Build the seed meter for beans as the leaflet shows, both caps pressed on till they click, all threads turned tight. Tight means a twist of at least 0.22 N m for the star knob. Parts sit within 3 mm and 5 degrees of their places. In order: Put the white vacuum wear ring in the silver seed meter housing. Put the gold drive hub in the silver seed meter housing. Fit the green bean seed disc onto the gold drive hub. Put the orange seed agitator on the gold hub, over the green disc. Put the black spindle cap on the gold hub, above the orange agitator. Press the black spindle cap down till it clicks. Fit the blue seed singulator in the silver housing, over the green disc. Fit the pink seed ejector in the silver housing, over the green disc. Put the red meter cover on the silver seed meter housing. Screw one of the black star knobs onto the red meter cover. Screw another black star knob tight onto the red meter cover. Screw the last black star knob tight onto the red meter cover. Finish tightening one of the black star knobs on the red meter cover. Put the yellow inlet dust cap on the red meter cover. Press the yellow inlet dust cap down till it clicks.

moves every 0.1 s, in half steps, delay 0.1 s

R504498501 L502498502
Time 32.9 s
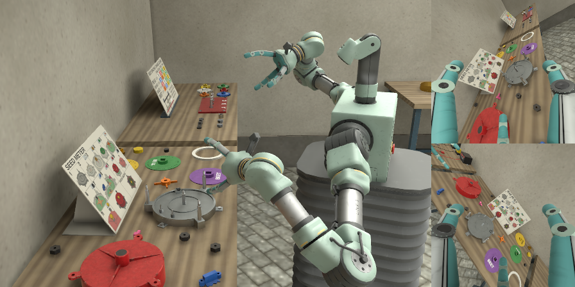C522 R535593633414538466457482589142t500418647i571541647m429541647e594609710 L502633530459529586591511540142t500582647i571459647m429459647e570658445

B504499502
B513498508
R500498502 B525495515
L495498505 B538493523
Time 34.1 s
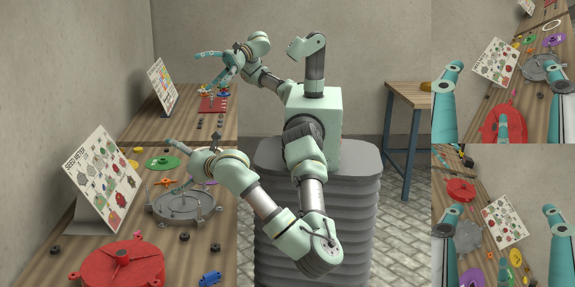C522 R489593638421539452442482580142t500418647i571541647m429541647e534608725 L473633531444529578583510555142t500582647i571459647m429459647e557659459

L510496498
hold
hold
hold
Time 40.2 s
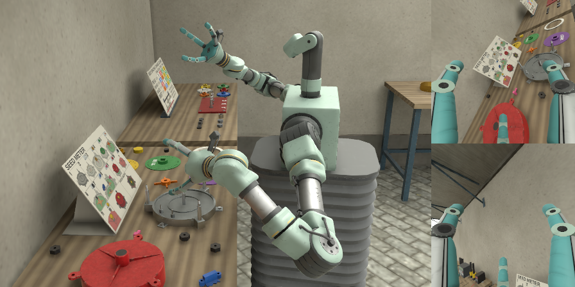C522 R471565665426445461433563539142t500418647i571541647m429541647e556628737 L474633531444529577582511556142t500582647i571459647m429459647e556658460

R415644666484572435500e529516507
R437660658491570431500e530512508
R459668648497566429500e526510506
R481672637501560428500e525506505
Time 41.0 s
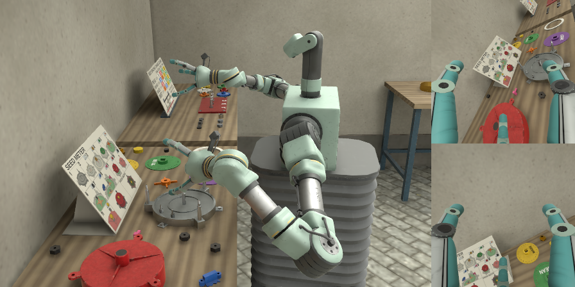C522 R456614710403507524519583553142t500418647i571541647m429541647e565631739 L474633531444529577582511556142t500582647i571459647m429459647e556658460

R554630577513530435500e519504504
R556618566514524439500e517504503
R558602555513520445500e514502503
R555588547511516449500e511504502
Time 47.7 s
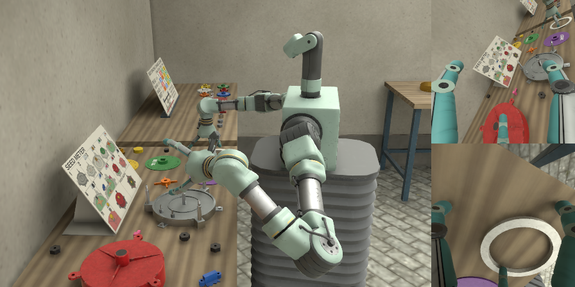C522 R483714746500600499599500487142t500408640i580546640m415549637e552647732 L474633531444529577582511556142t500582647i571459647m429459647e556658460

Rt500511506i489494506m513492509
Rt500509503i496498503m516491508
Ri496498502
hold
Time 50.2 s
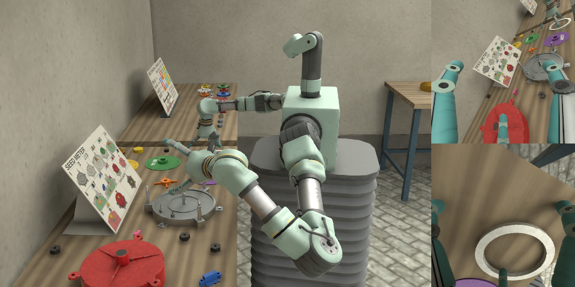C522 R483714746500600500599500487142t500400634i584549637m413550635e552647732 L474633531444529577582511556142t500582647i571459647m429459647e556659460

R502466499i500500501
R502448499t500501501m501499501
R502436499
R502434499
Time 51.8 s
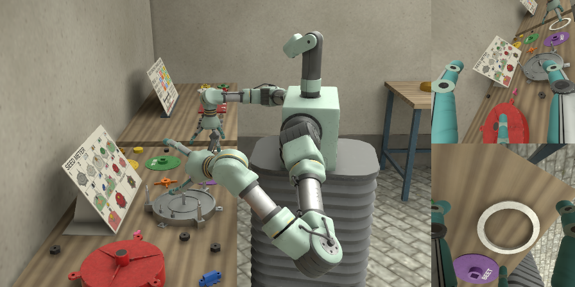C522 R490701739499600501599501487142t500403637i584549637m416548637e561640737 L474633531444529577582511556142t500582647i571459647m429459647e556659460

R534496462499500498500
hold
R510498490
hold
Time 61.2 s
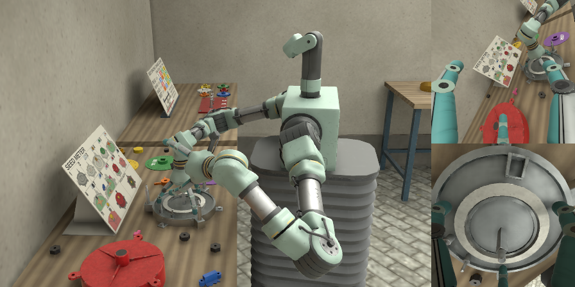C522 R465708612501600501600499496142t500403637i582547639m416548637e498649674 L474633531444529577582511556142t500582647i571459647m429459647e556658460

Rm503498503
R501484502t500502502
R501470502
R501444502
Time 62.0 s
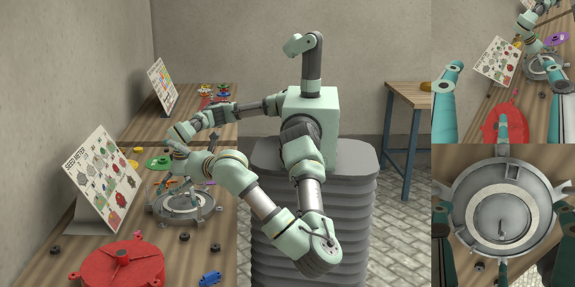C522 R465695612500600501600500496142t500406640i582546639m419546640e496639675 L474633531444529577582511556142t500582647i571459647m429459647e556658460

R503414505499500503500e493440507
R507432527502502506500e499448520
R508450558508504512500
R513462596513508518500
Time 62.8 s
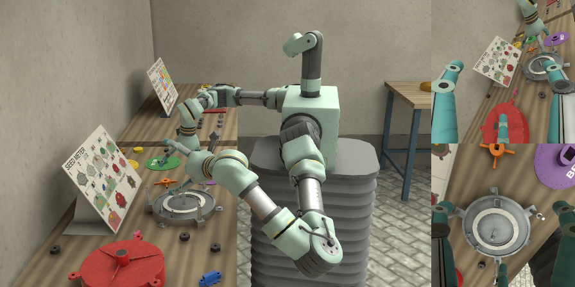C522 R467679634486598510598515491142t500406640i582546639m419546640e502625693 L474633531444529577582511556142t500582647i571459647m429459647e556658460

R519464654521514530500e570480607
R519464654519514531500e578488606
R519464654519512531500
R519464654517512532500
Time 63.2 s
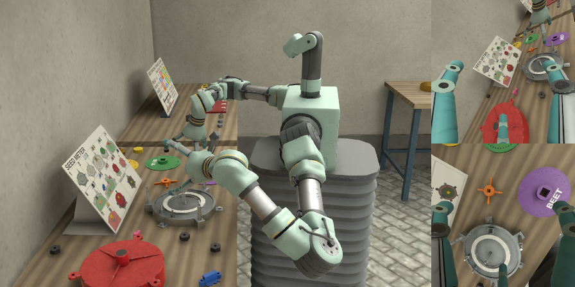C522 R468674658471593521594532486142t500406640i582546639m419546640e513622710 L474633531444529577582511556142t500582647i571459647m429459647e556658460

R519466654519512531500
R519466654518512534500
R519464654518512534500
R519464654518512534500
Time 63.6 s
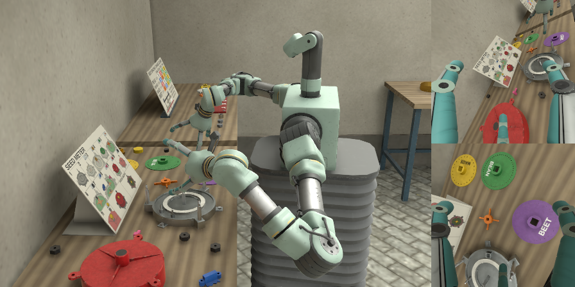C522 R470669681458585531586549485142t500406640i582546639m419546640e529622724 L474633531444529577582511556142t500582647i571459647m429459647e556658460

R519464654516512533500
R519464654516510533500
R519466654516510533500
R519466654517510535500
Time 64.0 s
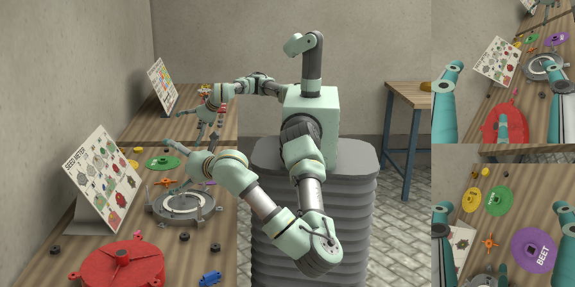C522 R473664704446574540576564484142t500406640i582546639m419546640e549626735 L474633531444529577582511556142t500582647i571459647m429459647e556658460

R518466653515510536500
R518468638514508531500
R515472616511506526500
R512480577508504519500
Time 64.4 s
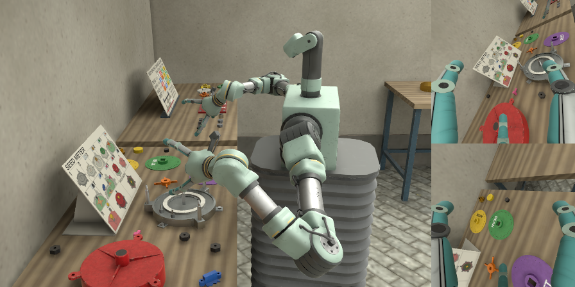C522 R475659726437561548563576486142t500406640i582546639m419546640e568627740 L474633531444529577582511556142t500582647i571459647m429459647e556658460

R507486541505502511500
R504494517
hold
hold
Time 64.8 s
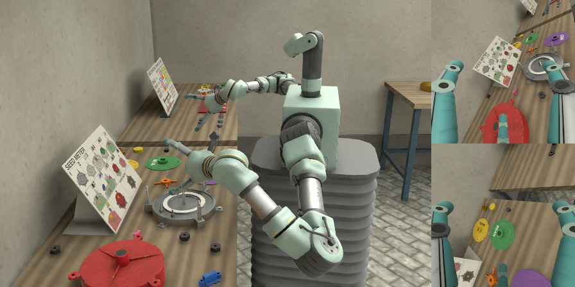C522 R475658731435557550560579487142t500406640i582546639m419546640e572627740 L474633531444529577582511556142t500582647i571459647m429459647e556658460

hold
hold
hold
R501498497
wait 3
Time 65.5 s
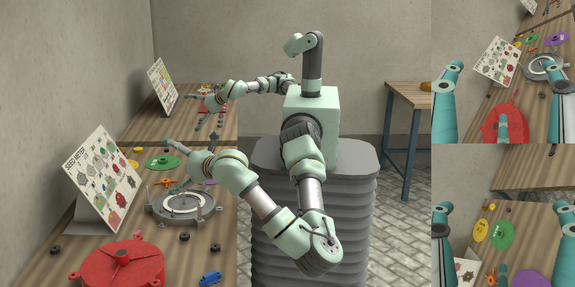C522 R475658731435557550560579487142t500406640i582546639m419546640e572627740 L474633531444529577582511556142t500582647i571459647m429459647e556658460

hold
B499499502
B498495507
B495489516
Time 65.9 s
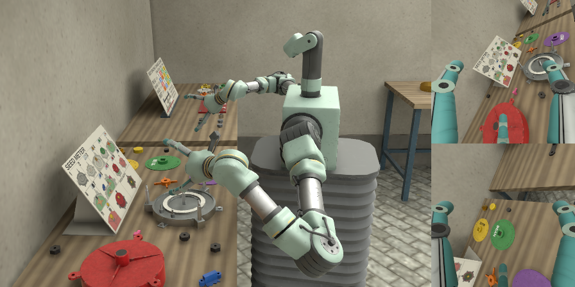C522 R474658731434557549560579488142t500406640i582546639m419546640e572627741 L474633530443529577582511556142t500582647i571459647m429459647e558658460

B492482526
B489475535
B487469543
B485463551
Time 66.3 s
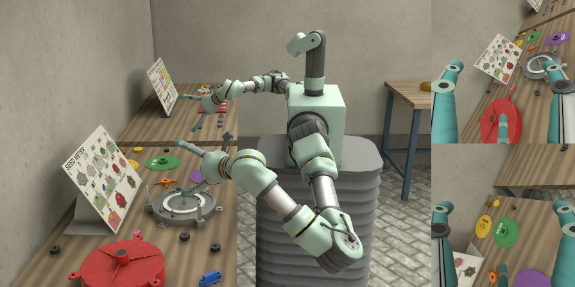C522 R468657729430557543561579493142t500406640i582546639m419546640e565627748 L486633529437529572577511563142t500582647i571459647m429459647e575658467

B484459559
B482454565
B481449571
R503498501 B479445576
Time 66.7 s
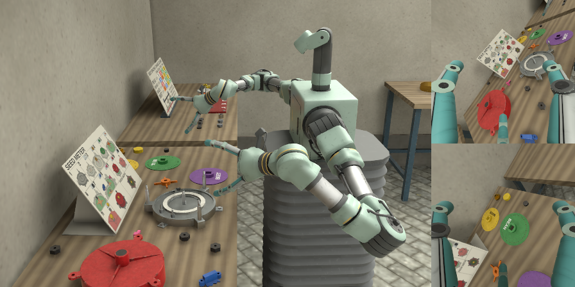C522 R457658723424557531561579504142t500406640i582546639m419546640e548627759 L509633530425529560565510576142t500582647i571459647m429459647e608658484

B478442582
B477440585
B477437588
B477436589
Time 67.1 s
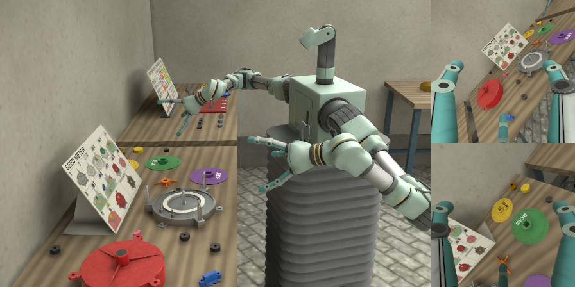C522 R444657713419557512558579518142t500406640i582546639m419546640e524627768 L539633537413529541545511589142t500582647i571459647m429459647e646658515

B477435590
B477435590
B477436589
B477438587
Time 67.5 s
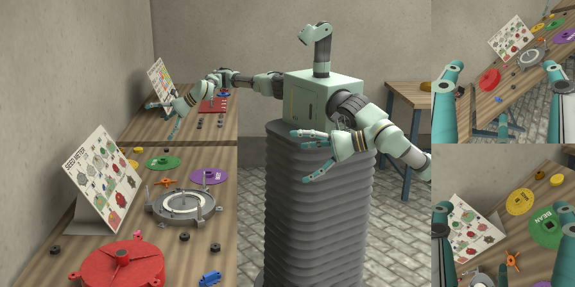C522 R432658699418557491552579532142t500406640i582546639m419546640e496627772 L568633553406529518522511597142t500582647i571459647m429459647e677658557

B478440584
B478443580
B480447575
B481451570
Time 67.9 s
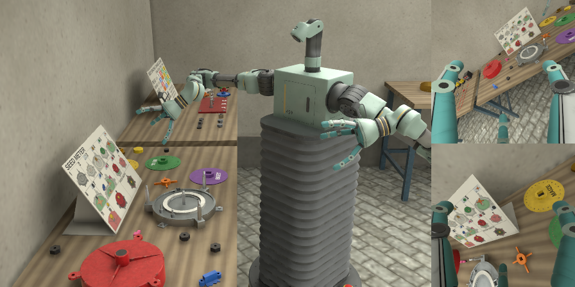C522 R425658685422557473544579542142t500406640i582546639m419546640e471627770 L590633572404529496500511599142t500582647i571459647m429459647e695658601

B483455564
B484460557
B486465548
B488471540
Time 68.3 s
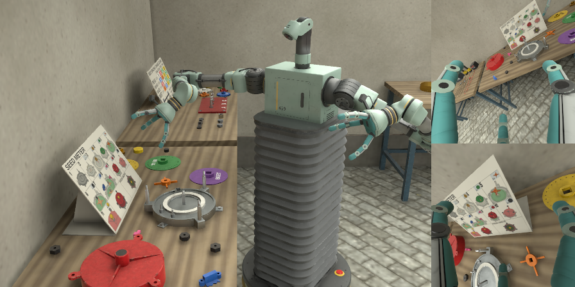C522 R421658673428557461536579549142t500406640i582546639m419546640e453627765 L603633589406529481483511598142t500582647i571459647m429459647e702658634

B490478532
B493484524
B496490514
hold
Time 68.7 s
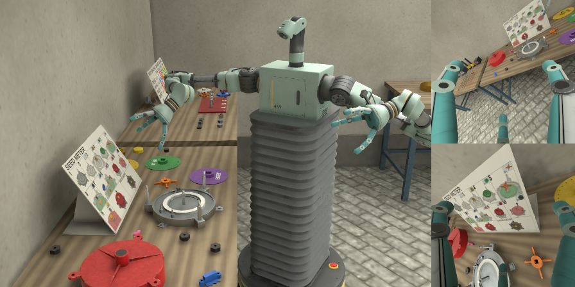C522 R421658668431557456533579551142t500406640i582546639m419546640e446627762 L608633597408529474476511597142t500582647i571459647m429459647e703658650

hold
hold
hold
hold
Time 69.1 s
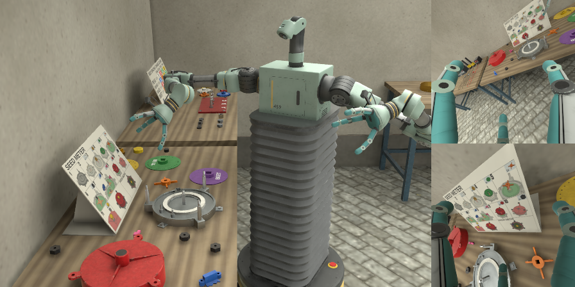C522 R421658667431557456533579552142t500406640i582546639m419546640e445627762 L608633597408529474476511597142t500582647i571459647m429459647e703658650

hold
hold
hold
hold
hold
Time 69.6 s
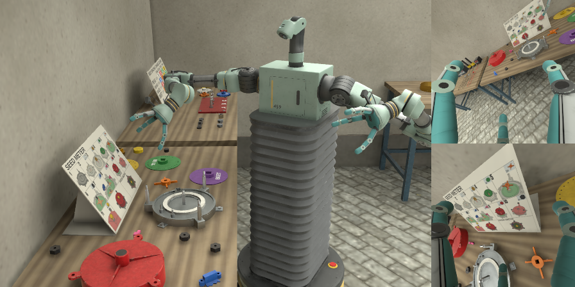C522 R421658668431557456533579552142t500406640i582546639m419546640e446627762 L608633597408529474476511597142t500582647i571459647m429459647e703658650

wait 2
E488496
E462488
E432479
E412473
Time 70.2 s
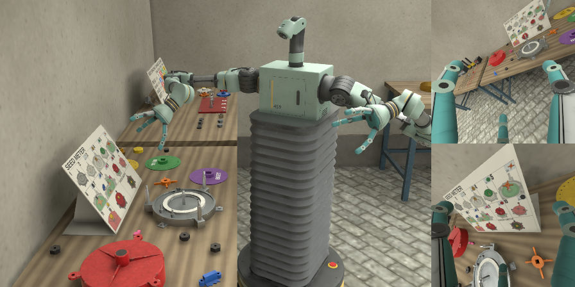C522 R421658668431557456533579552142t500406640i582546639m419546640e446627762 L608633597408529474476511597142t500582647i571459647m429459647e703658650

E414473
E438481
hold
hold
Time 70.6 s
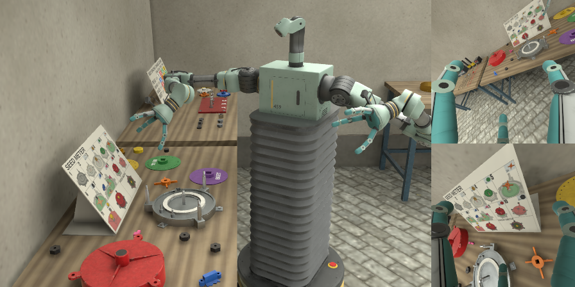C522 R421658668431557456533579552142t500406640i582546639m419546640e446627762 L608633597408529474476511597142t500582647i571459647m429459647e703658650

hold
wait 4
Rt500502501i498500501m501500501
Rt500505503i495498503m504498503
Rt500509506i492496506m508496506
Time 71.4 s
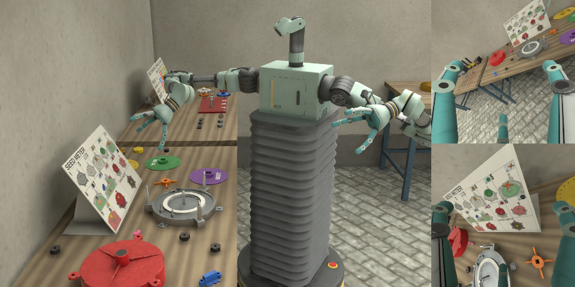C522 R421658668431557456533579552142t500407640i581546640m419546640e446627762 L608633597408529474476511597142t500582647i571459647m429459647e703658650

Rt500510506i491495506m509495506
hold
hold
hold
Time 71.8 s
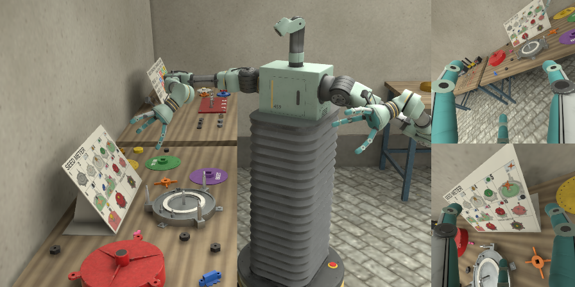C522 R421658668431557456533579552142t500417646i572542646m428542646e446627762 L608633597408529474476511597142t500582647i571459647m429459647e703658650

hold
R490506520489512494500t500503500i496497501m503498500
R480516541478526488500t500512500i489493501m511494500
R464528568465544479500i489494500m510494500
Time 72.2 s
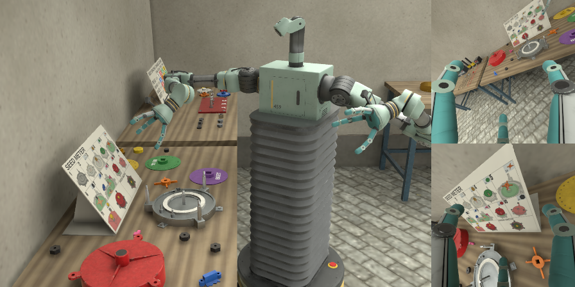C522 R420658669430557457536580547138t500423647i567538647m433539647e446627763 L608633597408529474476511597142t500582647i571459647m429459647e703658650

R454536589454556475500t500509500i490495500m510494500
R448542602448566472500t500506500i491495500m510494500
R444544607444570473500t500506500i490494500m510494500
R443546607442572474500t500506500i491494500m510494500
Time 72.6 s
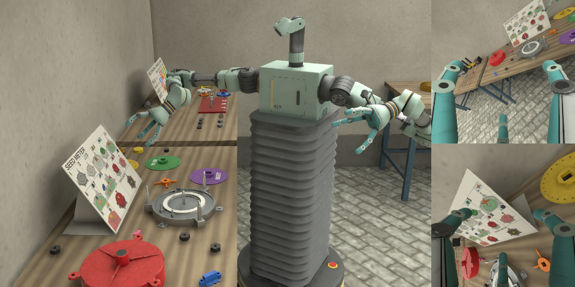C522 R412665683426557465557581512111t500434647i554531647m446531647e449626773 L608633597408529474476511597142t500582647i571459647m429459647e703658650

R442546609439572476500t500507500i491494500m510494500
R442546609437572478500t500507500i490494500m510494500
R442544609437572480500t500508500i490495500m510494500
R443544607436570482500t500508500i490495500m510494500
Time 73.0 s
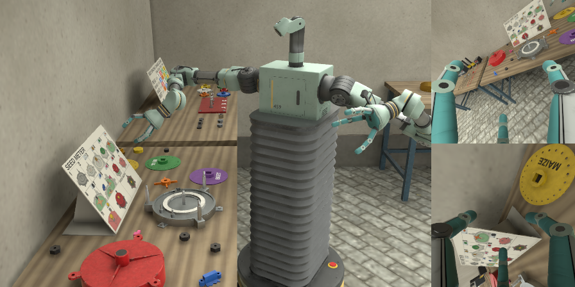C522 R403672699422557475562570465087t500443647i542524647m458524647e453624783 L608633597408529474476511597142t500582647i571459647m429459647e703658650

R443546607436570483500t500509500i490494500m510494500
R444546607436570485500t500509500i489494500m511494500
R444544607436570485500t500509500i490494500m510495500
R445542605439570478500t500512500i495497500m505497500
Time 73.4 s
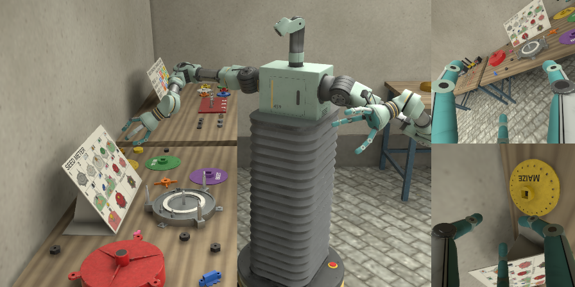C522 R395679715420558485547547425061t500454647i530518647m470517647e457621788 L608633597408529474476511597142t500582647i571459647m429459647e703658650

R445540603443570470500t500512500i496498500m504498500
R446538598449568458500t500512500m502499500
R450534590455568448500t500508497i488493496m512493496
R451530584458566443500t500504500i499499500m501500500
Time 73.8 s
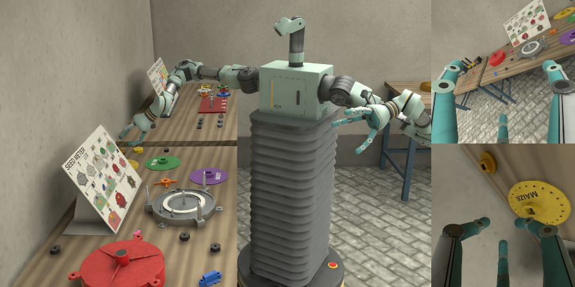C522 R386686731428569496521516404044t500468647i525515646m475514646e459619791 L608633597408529474476511597142t500582647i571459647m429459647e703658650

R452528580460566441500t500501500m498501500
R452528578465568440500
R455526577467568441500
R457526573470568443500i501501500
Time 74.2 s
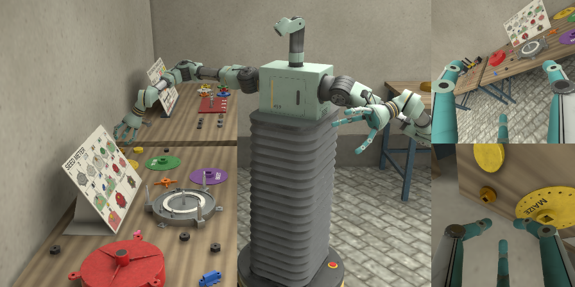C522 R379691743452588502488496401044t500469647i526515647m474515646e457621789 L608633597408529474476511597142t500582647i571459647m429459647e703658650

R460526570474566446500
R463524562477562451500
R469520557482554458500
R480514541488540469500
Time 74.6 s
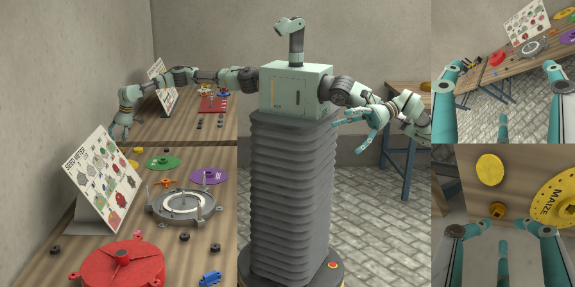C522 R374696753478598502455492411045t500469647i526515647m474515646e451626778 L608633597408529474476511597142t500582647i571459647m429459647e703658650

R489508526
R498502512498512491500
R501498506
hold
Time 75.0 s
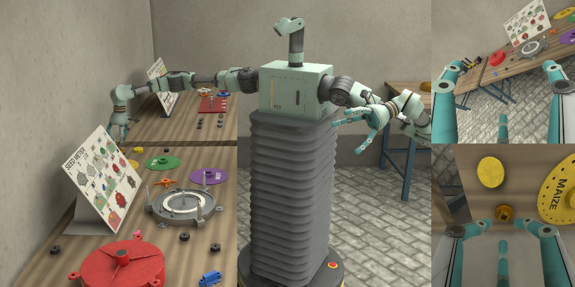C522 R372697756486599501445493417045t500469647i526515647m474515646e448629771 L608633597408529474476511597142t500582647i571459647m429459647e703658650

hold
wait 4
R504494501
hold
hold
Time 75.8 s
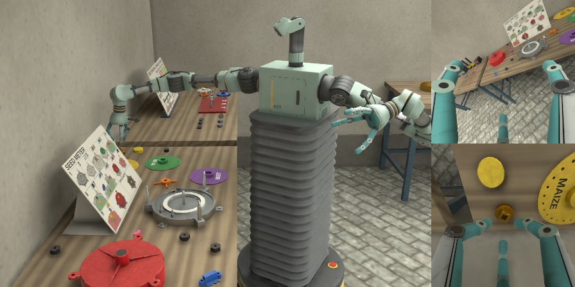C522 R372697756486599501445494417045t500469647i526515647m474515646e448629771 L608633597408529474476511597142t500582647i571459647m429459647e703658650

hold
R502516498502494500500
R500536498502488500500e497508485
R500556498502482500500
R498562498502482500500
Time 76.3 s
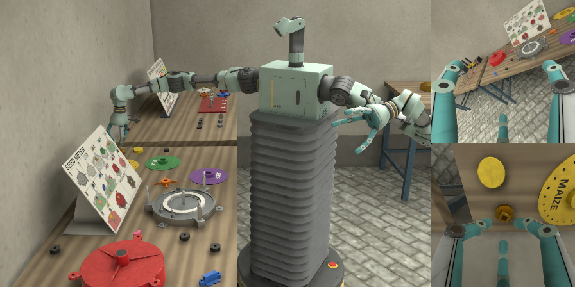C522 R372700756487599501448494415045t500469647i526515647m474515646e448630770 L608633597408529474476511597142t500582647i571459647m429459647e703658650

R500556500
R502546500502492500500
hold
hold
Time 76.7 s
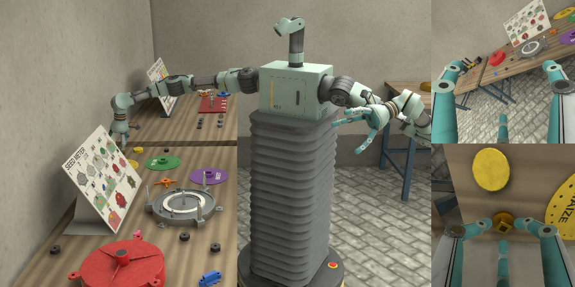C522 R372709755486599501454495412045t500469647i526515647m474515646e447634767 L608633597408529474476511597142t500582647i571459647m429459647e703658650

R502502500
Rt500504500i496498500m503498500
Rt500512500i489494500m510494500
Rt500512500i489494500
